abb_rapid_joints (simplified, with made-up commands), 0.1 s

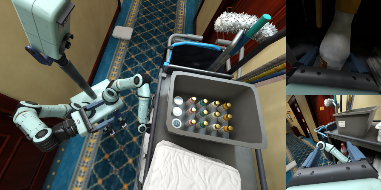R joints -17 -7 17 78 48 69 117, 230 44 1418, 5 98 -18, 100 -4 3, 84. L joints 30 22 46 113 59 -80 121, 472 330 1039, 62 73 -29, 76 -65 0, 94. Torso joints 290. Camera 428 67 1956, -30 26 -92, 57 82 5
T_ROB_R: MoveAbsJ [-16.9,-7.2,17.5,77.7,48.1,69.0,117.2], v10, fine, tool0;
T_ROB_R: g_MoveTo 83.6;
T_ROB_L: MoveAbsJ [29.9,21.6,46.4,113.3,58.9,-80.3,121.2], v10, fine, tool0;
T_ROB_L: g_MoveTo 93.6;
Set_torso [289.6];

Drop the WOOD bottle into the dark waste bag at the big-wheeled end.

T_ROB_L: MoveAbsJ [30.3,22.0,46.0,112.3,58.2,-79.3,120.7], v80, fine, tool0;
T_ROB_L: g_MoveTo 94.0;
